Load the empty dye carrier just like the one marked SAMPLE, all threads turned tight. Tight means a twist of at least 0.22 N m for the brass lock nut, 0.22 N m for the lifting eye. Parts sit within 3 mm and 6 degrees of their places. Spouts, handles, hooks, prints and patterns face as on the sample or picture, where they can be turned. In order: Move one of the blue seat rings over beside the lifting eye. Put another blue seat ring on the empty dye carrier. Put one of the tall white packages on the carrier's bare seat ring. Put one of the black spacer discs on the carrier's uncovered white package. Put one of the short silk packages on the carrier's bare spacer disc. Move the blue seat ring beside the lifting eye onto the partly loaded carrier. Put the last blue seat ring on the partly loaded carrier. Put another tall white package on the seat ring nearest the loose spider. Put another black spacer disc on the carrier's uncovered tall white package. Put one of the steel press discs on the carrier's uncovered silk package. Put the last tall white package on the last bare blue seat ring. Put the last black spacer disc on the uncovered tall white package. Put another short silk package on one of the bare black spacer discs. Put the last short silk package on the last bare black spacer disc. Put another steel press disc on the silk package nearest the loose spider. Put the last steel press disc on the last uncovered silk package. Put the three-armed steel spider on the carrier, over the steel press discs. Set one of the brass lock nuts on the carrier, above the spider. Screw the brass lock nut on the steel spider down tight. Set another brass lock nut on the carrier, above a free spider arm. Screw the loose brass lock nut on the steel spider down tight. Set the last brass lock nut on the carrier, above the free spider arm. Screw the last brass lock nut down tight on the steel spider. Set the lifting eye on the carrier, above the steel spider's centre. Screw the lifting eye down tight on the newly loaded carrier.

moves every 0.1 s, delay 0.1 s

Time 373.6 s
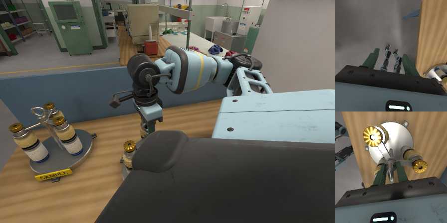C539 R484591339499600500459499591027e557547362 L403568203499600500510500599064e410534129 E434538

R500501500499551500500
R500501500499550500500
R500501500499550500500
R500501500499551500500
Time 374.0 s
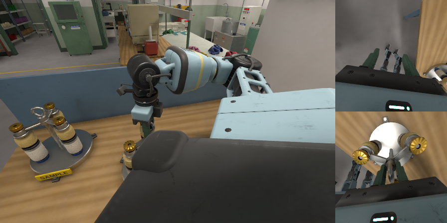C539 R484591339499600500532500595027e557547362 L403568203499600500510500599064e410534129 E434538

R500501500500551500500
R500501501500550500500
R500501501499550500500
R500501501499551500500
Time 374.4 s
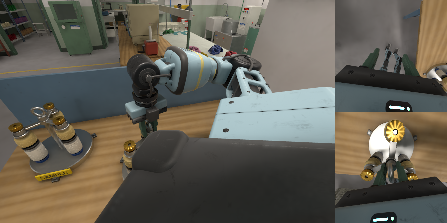C539 R484591339500600501588500548027e557548363 L403568203499600500510500599064e410534129 E434538

R500501501500551500500
R500501501500551500500
R500501501500550500500
R500501501500549500500
